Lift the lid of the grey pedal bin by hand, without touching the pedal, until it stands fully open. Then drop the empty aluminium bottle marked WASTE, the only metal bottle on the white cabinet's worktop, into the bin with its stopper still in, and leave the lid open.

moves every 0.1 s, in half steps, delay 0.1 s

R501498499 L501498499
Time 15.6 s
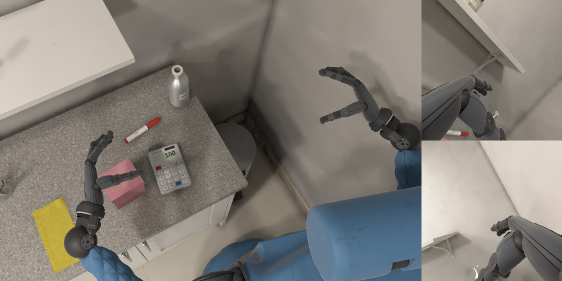C568 R581733378403523508497457590096t517487622i529606624m506607625r482607621e653784299 L456742341575511566565512425096t517513622i529394624m506393625r482393621e485783247

R499506501494502500500t500506502i499494501m500494500r501494500 L498490490
R493518507486504501500t500511502i499489501m500488500r501488500 L493478478
R485532513477506501500t500512501i499489501m500488500r501488500 L489466462
R480546519470510503500t500512500i499488500m500488500r501489500e477506495 L483456451
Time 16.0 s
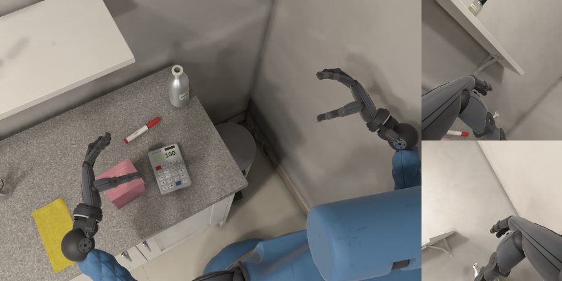C568 R580736380403523508499464593086t517495624i528597625m506599625r483598621e651784299 L455739338575511566565512425096t517513622i529394624m506393625r482393621e484782246

R478554524466512504500t500510500i499489500m500488500r501489500e492502500 L479450446
R477558525465512503500t500504500i500497500m500498500r501494500e496500504 L481448444
R477560525465512503500t501520500i499489500m500493500r500495500e492500506 L484448444
R474564525465514503500t500501500i500499500m500499500e488500508 L482448446
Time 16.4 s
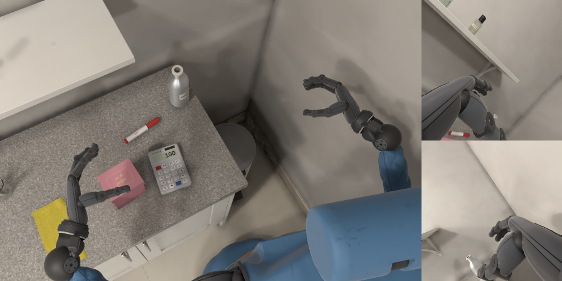C568 R574749386403523510508490599066t517505624i527587625m506589625r484587621e648785298 L450729326574511566565512425096t517513622i529394623m506393625r482393621e478779241

R473566527466516501500t500515499i499491500m500494500e489500512 L482450446
R473568527468516503500t499494500i500503500m500499500e492500517 L481450444
R471574525466516504500e492498517 L481448444
R468578525466518504500t500492500e488498519 L482448446
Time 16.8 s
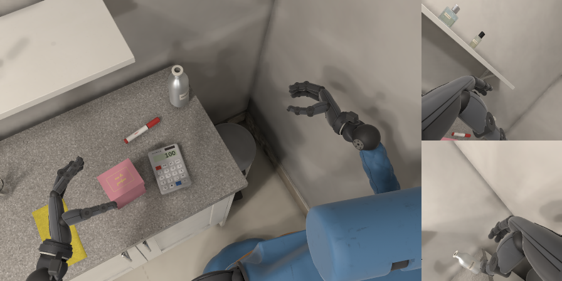C568 R568765392404525515519516597052t517514624i527582625m506584625r484585621e646785301 L446718314574511566565512425096t517513622i529394623m506393625r482393621e472775236

R468582525469520504500e484498520 L482448446500498500500
R467588524469522504500e481500521 L482448446
R467590521469522504500e475498521 L484454450
R467594518472522504500e471498520 L488462459
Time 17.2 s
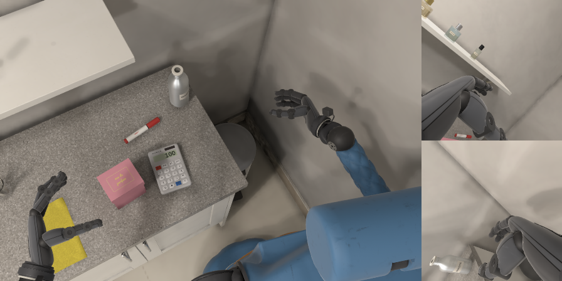C568 R560784398406526524533539586060t517508624i527585625m506585625r484585621e643785305 L441708302574511567566512426096t517513622i529394623m506393625r482393621e465769232

R469598513473524505500e471498517 L495474473
R472600507472524507500e471498517 L500488489
R475602501473524508500e471498514
R479602494476524508500e460502502
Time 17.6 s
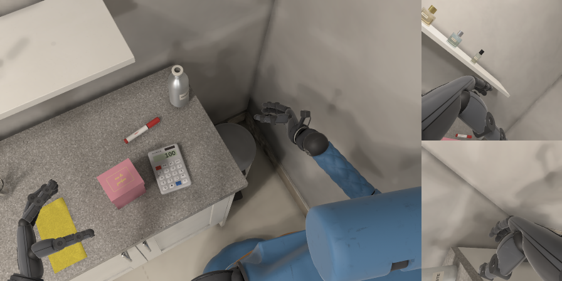C568 R553807401410528534544558569060t517508624i527585625m506585625r484585621e637784309 L439704298574511567566512425096t517513622i529394623m506393625r482393621e462766231

R484600482475524509500e448506479
R489600471474524511500e445506468
R496598458474524514500e453504462
R505594447474522517500e473504464
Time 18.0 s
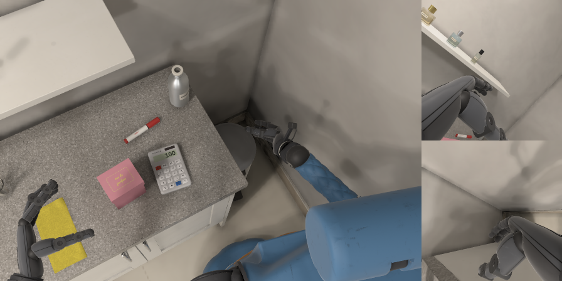C568 R549830397415529544549573548060t517508624i527585625m506585625r484585621e627785306 L439704298574511567566512425096t517513622i529394623m506393625r482393621e462766231

R512586440475520518500e495504470
R519578433475518521500e507506469
R520564434477514519500e510506466
R520548445479510516500e507504469
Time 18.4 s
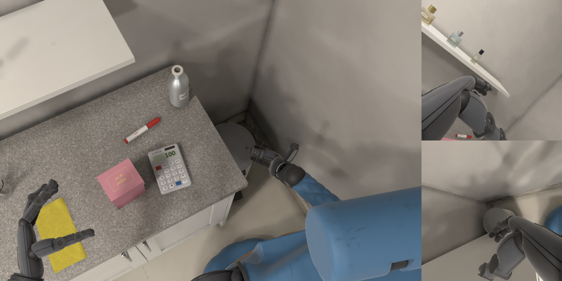C568 R552849383418525551543587525060t517508624i527585625m506585625r484585621e624786298 L440704298574511567565512425096t517513622i529394623m506393625r482393621e462766231

R514528464488506510500
hold
hold
hold
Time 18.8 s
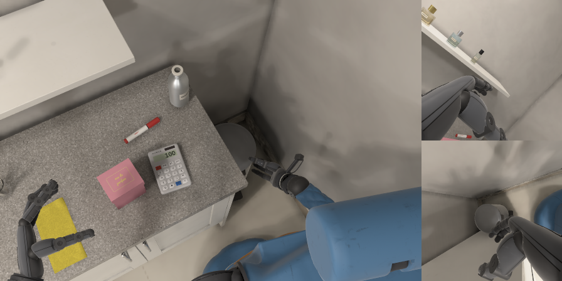C568 R554854377419524553538591517060t517508624i527585625m506585625r484585621e625787293 L439704298574511567565512425096t517513622i529394623m506393625r482393621e462766231

hold
hold
R504496498 L507494495
R504494498
R503496497
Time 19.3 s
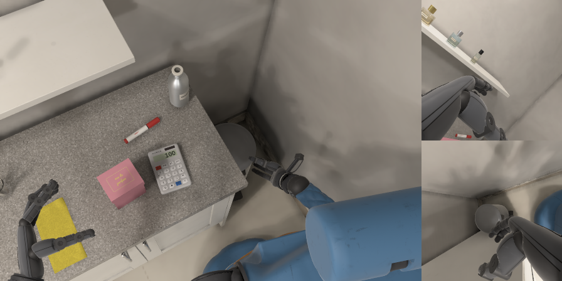C568 R554854378418524553538591517060t517508624i527585625m506585625r484585621e626787293 L440703297574511567565512425096t517513622i529394623m506393625r482393621e462766231

hold
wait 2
R501500499 L503498497
R501506499e500508503 L504504498e500508503
R503514500e503518503 L504514498e500518503
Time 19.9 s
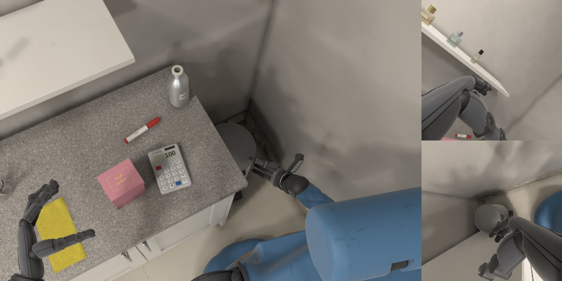C568 R554854377418524552538591517060t517508624i527585625m506585625r484585621e626787293 L440703297574511567565512425096t517513622i529394623m506393625r482393621e462766231

R503522500e501526501 L503520500e499524501
R501526499e500532500 L501526499e499530501
R501532499e500538500 L503532497e499536501
R501540499499500501500e500542500 L504538498e501542501
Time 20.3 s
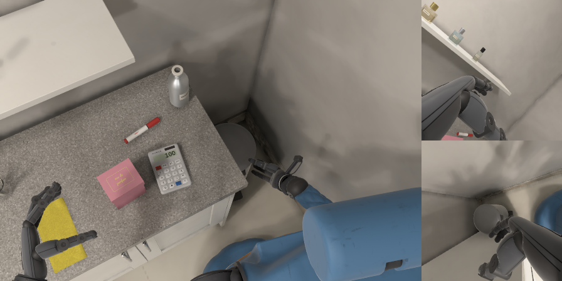C568 R554859377418524553538591517060t517508624i527585625m506585625r484585621e626792293 L440709298574511567566512425096t517513622i529394623m506393625r482393621e462771231

R501546499e497542503 L503544500e503546503
R501552499e494542503 L503550500e507548504
R503548500e496542502 L504548498e506546503
R503540500e500542500 L504540498e500542503
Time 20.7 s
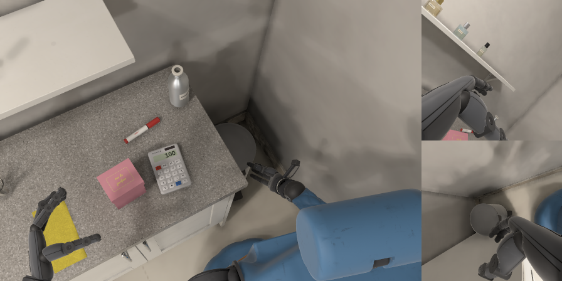C568 R554871377418524552538591517060t517508624i527585625m506585625r484585621e625804294 L440721298574511567566512425096t517513622i529394623m506393625r482393621e463784232

R501536499e501542499 L501536499e497538503
R503538497e501542499 L501536499e497538503
R501538499e500542500 L504538498e500540503
R501540499e499542501 L504538498e502542504
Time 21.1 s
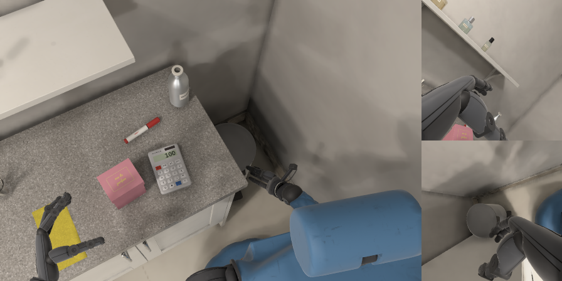C568 R554879377418524552538591517060t517508624i527585625m506585625r484585621e626811293 L440729298574511567566512425096t517513622i529394623m506393625r482393621e463790232

R501542499e499542501 L503540500e502542504
R501538499e500542500 L501538499e499540504
R501538499e500542500 L503538497e499540504
R503538500e500542500 L504536498e499540504
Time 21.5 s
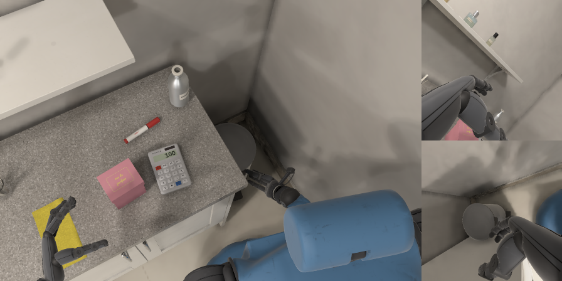C568 R554889377418524552538591517060t517508624i527585625m506585625r484585621e626820293 L440738298574511567565512425096t517513622i529394623m506393625r482393621e463800233

R503540500500500500500e499542501 L503540500e500542506
R501540499e499542501 L503538500e500540506
R501538499e500540500 L503536497e499538504
R501536499e500540500 L503534497e499538504
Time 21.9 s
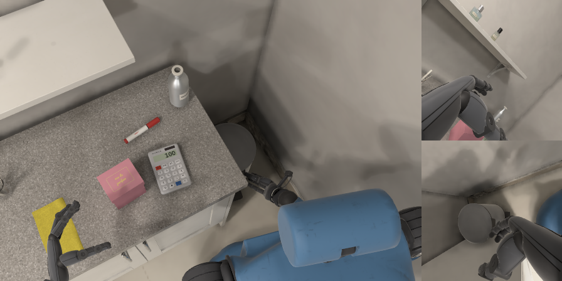C568 R554899377418525552538591516060t517508624i527585625m506585625r484585621e626832293 L440748298574511567566512425096t517513622i529394623m506393625r482393621e464811234

R501538499e499540501 L503538500e502540504
R501538499e499540501 L503540500e502540504
R501536499e500540500 L504536498e499538504
R501536499e500540500 L503534497e497538506
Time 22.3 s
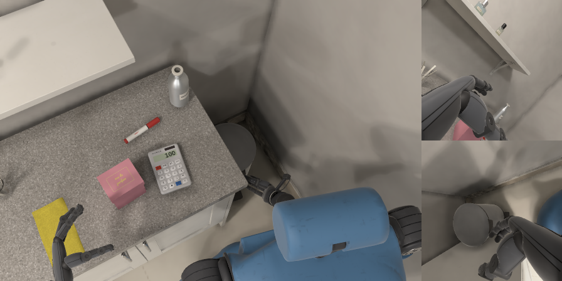C568 R554908377418525552538591516060t517508624i527585625m506585625r484585621e626841293 L440757298574511567566512425096t517513622i529394623m506393625r482393621e464820235

R501538499e500540503 L501538499e499538507
R501538499e500540503 L503536500e499538504
R501538499e499540501 L504536498e499538504
R503538500e499540501 L503538497e500538506
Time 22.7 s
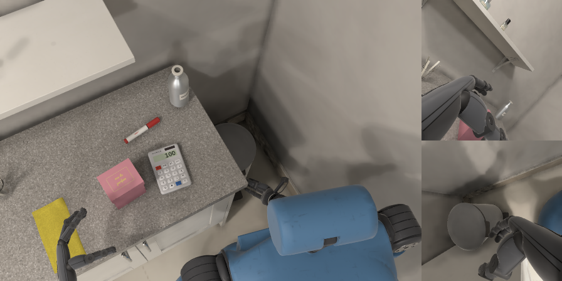C568 R554916377418525552538591516060t517508624i527585625m506585625r484585621e626847293 L440765298574511567566512425096t517513622i529394623m506393625r482393621e464827236

R500536500e499540501 L501538499e500538506
R501540499e497540503 L503538500e500540506
R501538499e499540501 L504538498e500538506
R500536500500500500500e499540501 L503536497e500538506
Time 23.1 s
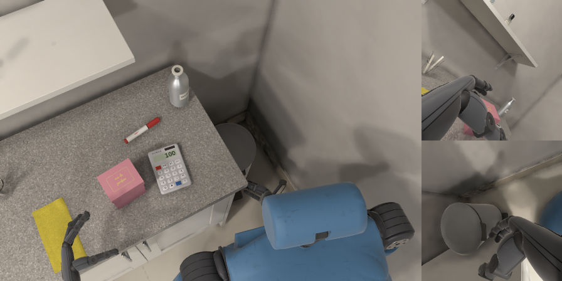C568 R554925377418525552538591516060t517508624i527585625m506585625r484585621e626856294 L440774298574511567566512425096t517513622i529394623m506393625r482393621e465835237

R501538499e499540501 L503538497e500538506
R501540499e499540501 L503538497e502540507
R500538500e499540501 L503538497e502538507
R501536501e499540501 L503536497e500538506
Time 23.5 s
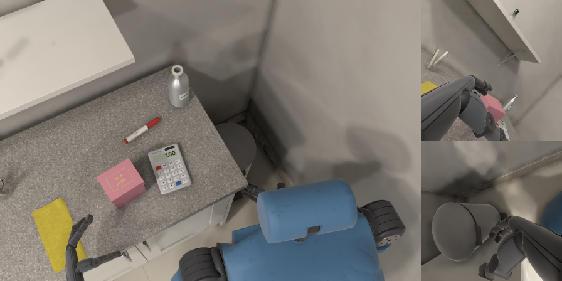C568 R554935377418525552538591516060t517508624i527585625m506585625r484585621e626867294 L440784298574511567566512426096t517513622i529394623m506393625r482393621e465847238

R501532501e500540500 L503532497e497536506
R500526500e501538499 L503526497e495534506
R500520500e503530500 L503520497e497526503
R501514501e501518501 L503514497e500516500
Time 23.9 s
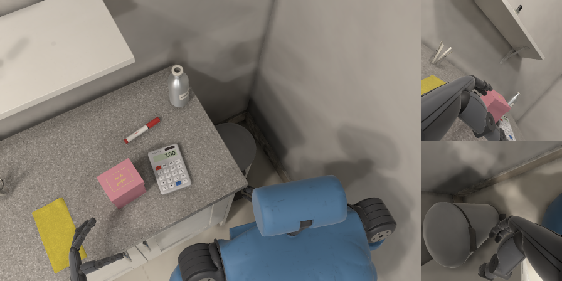C568 R554942377418525552538591516060t517508624i527585625m506585625r484585621e626874293 L440791298574511567566512426096t517513622i529394623m506393625r482393621e465853239

R501506501501500501500e499508501 L503506497
L503502497
hold
hold
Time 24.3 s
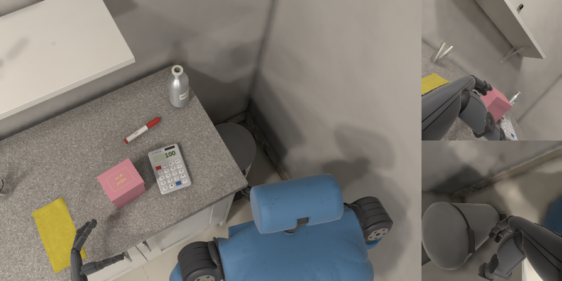C568 R554943377418524552538591517060t517508624i527585625m506585625r484585621e626876293 L440793297574511567566512425096t517513622i529394623m506393625r482393621e465855239

hold
R477512519e480508533
R455524540501502499500e464512562
R459520550e472512569
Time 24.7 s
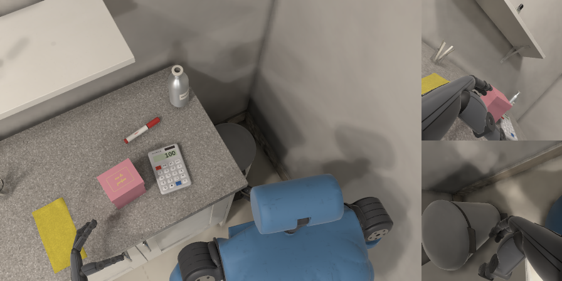C568 R551946381418524553538591517060t517508624i527585625m506585625r484585621e625877296 L440793297574511567566512425096t517513622i529394623m506393625r482393621e465855239

R479508546e490508561
R493496534
R496488519
R499476507
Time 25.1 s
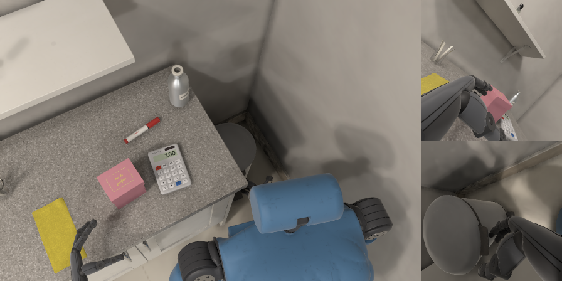C568 R546947389419524553538591517060t517508624i527585625m506585625r484585621e621879308 L440793297574511567565512425096t517513622i529394623m506393625r482393621e465855239

R499462501
R500452500
R500442500501500499500e515500492
R497428506e514500497
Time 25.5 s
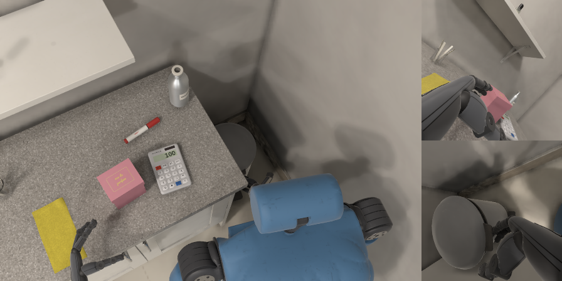C568 R546939390419525553539591517061t517508624i527586625m506585625r484585621e622878307 L440793297574511567566512425096t517513622i529394623m506393625r482393621e465855239

R495416512503500497500i500498500e506500500
R492408520e498500509
R490404529503500497500e489502520
R487402540501500496500i500497500e480502533
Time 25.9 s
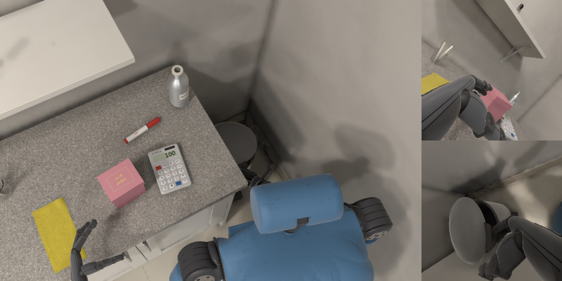C568 R544920393420526554541590518061t517508624i527587625m506585625r484585621e624878307 L440793297574511567565512425096t517513622i529394623m506393625r482393621e465855239

R485402549501498496500i500496500e475500551 L501496499
R481408556503498497500i500496499e474498569
R480414563503500497500e468494576
R476420570503500497500e470488592
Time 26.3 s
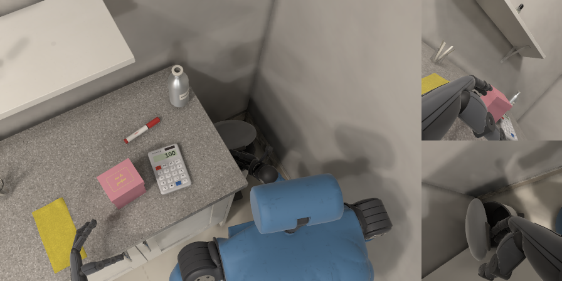C568 R540900405420528553544588519060t517508624i527585624m506585625r484585621e620879317 L440793297574511567566512425096t517513622i529394623m506393625r482393621e465855239

R476426576503500497500e476480603
R476438579501500496500e473472600
R475444583501500496500e473464597
R475452583i500499501e474458593
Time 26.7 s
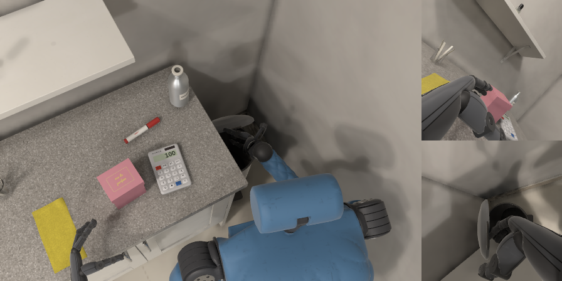C568 R535886422421530554547586520059t517508624i527584624m506585625r484585621e613874338 L440793297574511567566512425096t517513622i529394623m506393625r482393621e465855239

R478462580501498496500e473456582
R479472576e476454573
R480478572501500499500e481452567
R483486563501500499500i500501500e481456556
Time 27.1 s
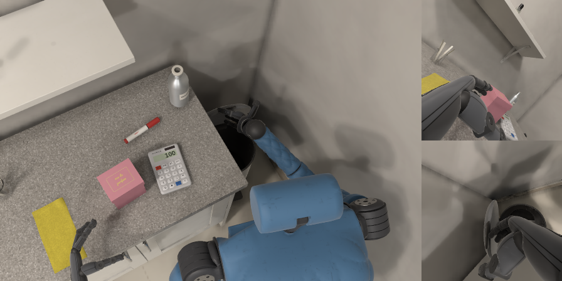C568 R529879440422532553548585520059t517508624i527583625m506585625r484585621e608865356 L440793297574511567566512425096t517513622i529394623m506393625r482393621e465855239

R485492552503500497500i500501500e483458547
R488496543e489460541
R491496536i500501500e490466532
R495498526499500499500e490476523
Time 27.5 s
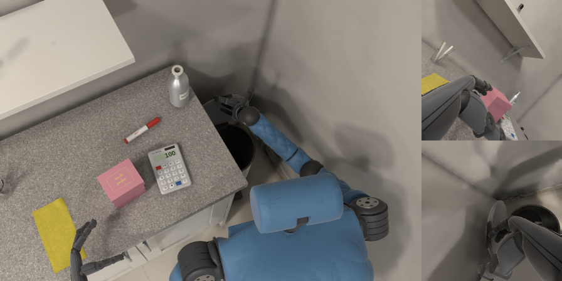C568 R525878452422532554550584521060t517508624i527584625m506585625r484585621e604854368 L440793297574511567566512425096t517513622i529394623m506393625r482393621e465855239

R496498516e492482517
R499498507e496488510
hold
hold
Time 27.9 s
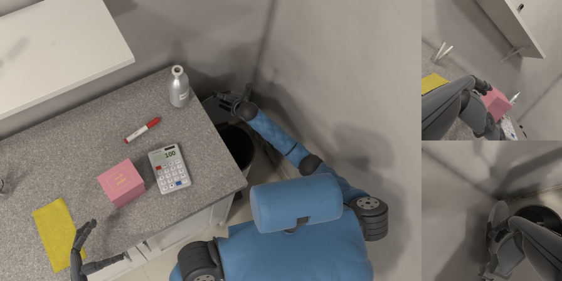C568 R524878455422533553550584521060t517508624i527585625m506585625r484585621e603852371 L440793297574511567566512425096t517513622i529394623m506393625r482393621e465855239

hold
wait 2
R505478483503496497500t500494500i501506500m500506500r499506500
R507456466504492493500t500489500i501512500m500512500r499511500
R504430460507484487500t500484499i502516500m500517500r499514500
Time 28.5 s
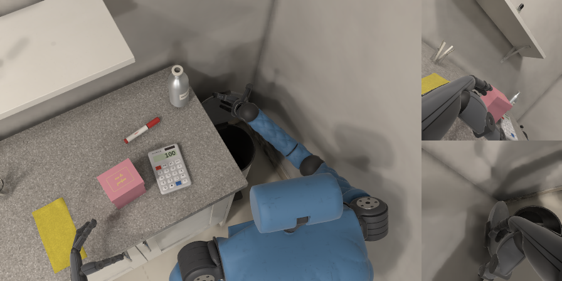C568 R525875452422534552551583523066t517506624i527588625m506588625r484588621e604852370 L440793297574511567565512425096t517513622i529394623m506393625r482393621e465855239

R499406463511476483500t500484498i501512500m500517500r499513500e512480522
R495394470513472480500i501509498e507464534
R492392476513472480500r499507500e500456538
R488392481515472481500e496450537
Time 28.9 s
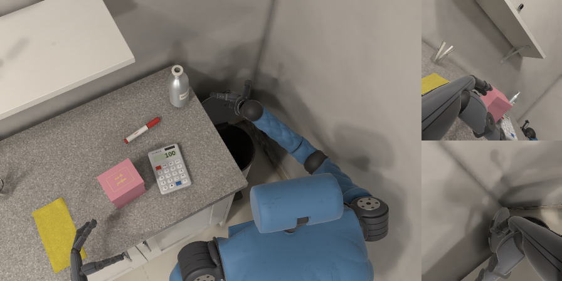C568 R524856444419541541557573539096t517488622i529602625m506606625r482603621e607849374 L440793297574511567565512425096t517513622i529394623m506393625r482393621e465855239

R488396483515470481500e493446534
R488396483516470482500e491442533
R487398485516470482500e490440532
R487398488516470482500e490436532
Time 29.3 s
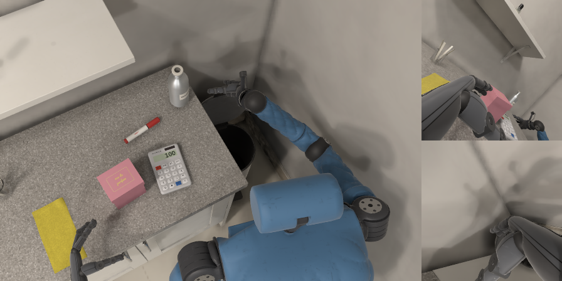C568 R521834440418549528555559559096t517487622i529601625m506607625r482607621e606838382 L440793297574511567565512425096t517513622i529394623m506393625r482393621e465855239

R485400486516470485500e501422534
R485404486518472487500e504422531
R488404486518472487500e497430521
R488410486518470487500e489436515
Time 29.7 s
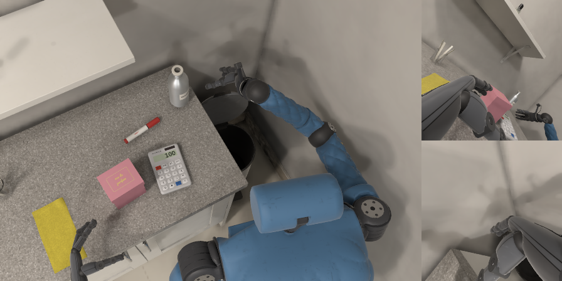C568 R517810437419557516545542579096t517487622i529601625m506607625r482607621e605818390 L440793297574511567566512425096t517513622i529394623m506393625r482393621e465855239

R485410486518470487500
R484414482519470488500
R484418479518470489500
R484424479519470491500
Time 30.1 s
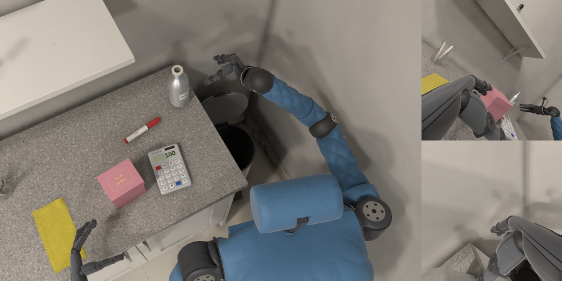C568 R513792433423563506528526593096t517487622i529601625m506607625r482607621e602805392 L440793297574511567566512425096t517513622i529394623m506393625r482393621e465855239

R484428477521470489500
R483438471521472489500
R480448465519472491500
R479464464518476492500e494474497
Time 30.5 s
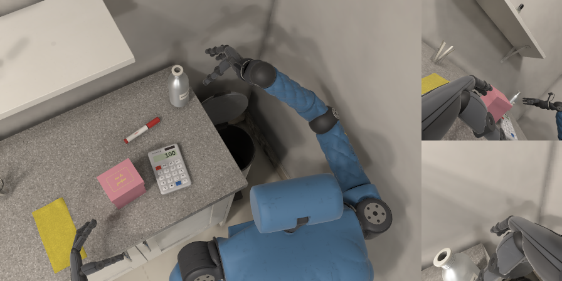C568 R509780428427568500510511599096t517487622i529601625m506607625r482607621e601797391 L440793297574511567566512425096t517513622i529394623m506393625r482393621e465855239

R479480464517480494500
R479498470513486495500
R479510478506492497500
R488508489503496497500
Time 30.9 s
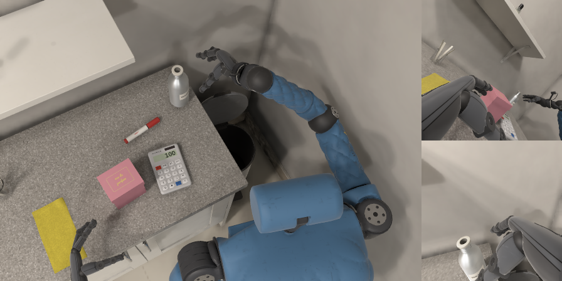C568 R504778421431572498497500600096t517487622i529601625m506607625r482607621e598794390 L440793297574511567566512425096t517513622i529394623m506393625r482393621e465855239

R498500496
hold
hold
R486514501499500501500
R469534501e490510496
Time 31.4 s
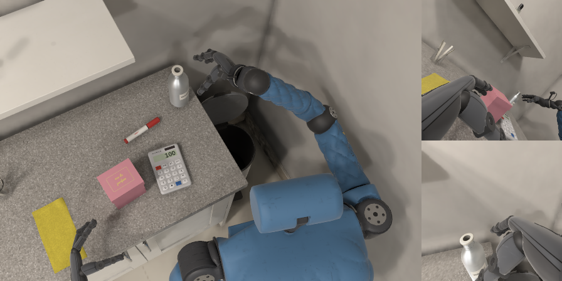C568 R503779420432573498496499600096t517487622i529601625m506607625r482607621e598794390 L440793297574511567566512425096t517513622i529394623m506393625r482393621e465855239

R456548503e493502496
R453548500500500503500t500502501i500499500m500497500r500497500e490494496
R456546497t500504502i500497500m500495500r500495500e486494495
R463540499i500497500e484494494
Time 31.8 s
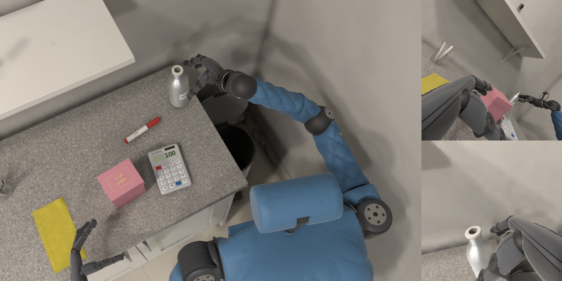C568 R494788421431572497496500600096t517488622i528600625m506607625r482606621e596794389 L440793297574511567566512425096t517513622i529394623m506393625r482393621e465855239

R474526498t500504501i500500499m500496500r500496500e488492495
R486514498t500505501i500505499m500496500r500496500e491494498
Ri501508498m500496500r500496500
Rt500504501i501507498m500501500
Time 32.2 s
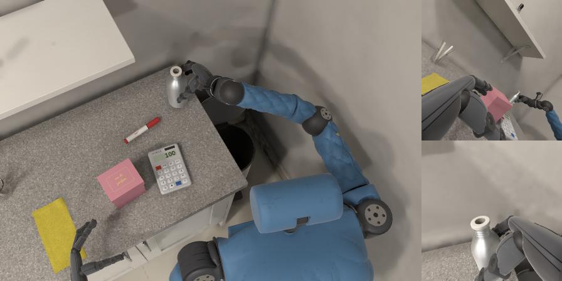C568 R487795421431572497496500600088t517493623i528594627m506601625r483600621e594793389 L440793297574511567566512425096t517513622i529394623m506393625r482393621e465855239

Rt500508501i500499500m500499500
Rt500504500i500497500m500496500r500497500
Rt500508499i499492499m500489499r501491500
Rt500507499i499492499m500488500r501489500
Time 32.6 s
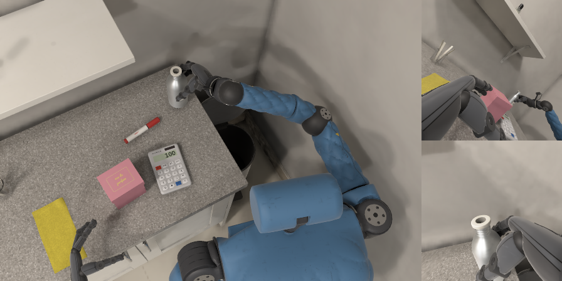C568 R487795421430572497496500600081t517500625i528598626m506598625r483597621e593793389 L440793297574511567566512425096t517513622i529394623m506393625r482393621e465855239

Rt500509499i499491499m500488500r501489500
Rt500504500i499490500m500490500r501490500
Rt500504500i499495500m500495500r500496500
Rt500499500i500499500m500501500r500496500
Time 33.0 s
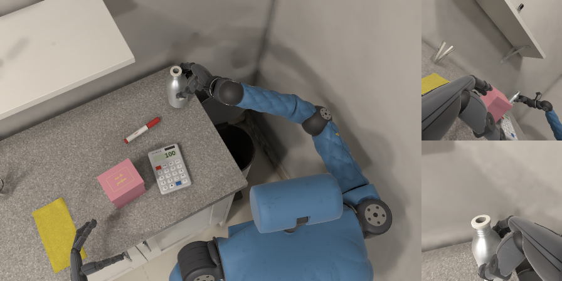C568 R487795421431572497496500600062t517508623i527587625m506585625r484584621e593793389 L440793297574511567566512425096t517513622i529394623m506393625r482393621e465855239

Rt500508500i500499500m500499500
Rt500515499i500495500m500497499
Rt501520499i499491500m500494499
Rt501517499
Rt501517498i499489499m500492499r500498500
hold
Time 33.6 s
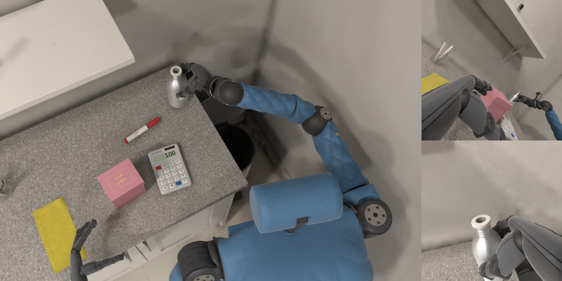C568 R487795421431572497496500600059t517510624i527586625m506585625r485579621e593793389 L440793297574511567566512425096t517513622i529394623m506393625r482393621e465855239

hold
R506480500500502500500e500480497
R512464505e507458498
R528450517500506500500e520446499
R545452531499512499500e526452502
